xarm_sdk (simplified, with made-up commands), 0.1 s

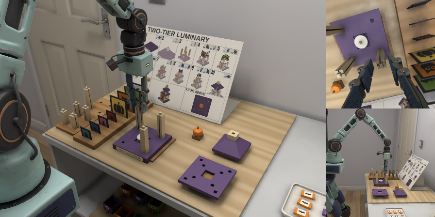R 505 67 928, 0 0 -100, -1 100 0, 34. Base. Camera -156 -507 1447, 69 50 -53, 57 -82 -3
arm.set_servo_cartesian([505.1, 67.4, 928.0, 179.9, -0.1, -179.7])
arm.set_gripper_position(212)
base.move(0.0, 0.0, 0.0)

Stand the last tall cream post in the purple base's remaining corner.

arm.set_servo_cartesian([505.5, 70.3, 956.0, 180.0, -0.1, -179.7])
base.move(-0.2, 0.0, 0.0)
